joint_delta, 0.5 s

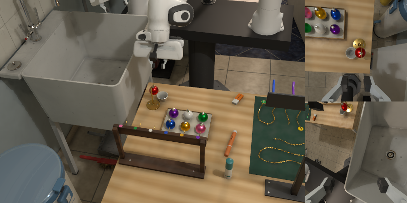R joints 55 -46 -55 157 -24 39 -173, 466 -293 286, 23 38 -89, 30 -90 -31, 80. L joints 25 36 10 94 -30 37 61, 688 -30 163, 35 2 -94, 12 -99 3, 28. Camera 1678 375 1041, -64 -29 -71, -32 94 -10

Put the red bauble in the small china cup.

R501500499500501500499500 L502540505451492508452500
